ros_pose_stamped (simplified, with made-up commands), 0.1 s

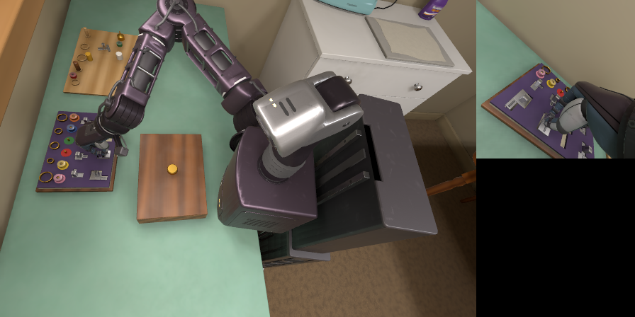R 460 -84 846, 0 0 -100, 98 18 0, 2, tips 13 27 105, 14 45 106, 6 37 60, -8 34 53, -18 33 48. Base. Camera 195 201 1490, -16 -47 -87, -97 -9 23
pose: {position: {x: 0.4602, y: -0.0838, z: 0.8463}, orientation: {x: 0.642, y: 0.767, z: 0.000, w: 0.001}}
gripper: {position: 0.0018}
thumb: {thumb_x: 0.0128, thumb_y: 0.0265, thumb_z: 0.1051}
index: {index_x: 0.0138, index_y: 0.0453, index_z: 0.1060}
middle: {middle_x: 0.0057, middle_y: 0.0366, middle_z: 0.0595}
ring: {ring_x: -0.0079, ring_y: 0.0337, ring_z: 0.0533}
little: {little_x: -0.0178, little_y: 0.0333, little_z: 0.0475}
base: {forward: 0.0000, left: 0.0000, turn_left: 0.000}

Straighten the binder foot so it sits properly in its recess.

pose: {position: {x: 0.4618, y: -0.0831, z: 0.8458}, orientation: {x: 0.645, y: 0.764, z: -0.004, w: 0.001}}
gripper: {position: 0.0000}
thumb: {thumb_x: 0.0134, thumb_y: 0.0329, thumb_z: 0.1032}
index: {index_x: 0.0138, index_y: 0.0447, index_z: 0.1054}
middle: {middle_x: 0.0057, middle_y: 0.0366, middle_z: 0.0594}
ring: {ring_x: -0.0080, ring_y: 0.0338, ring_z: 0.0532}
little: {little_x: -0.0173, little_y: 0.0332, little_z: 0.0483}
base: {forward: -0.0001, left: -0.0001, turn_left: 0.000}
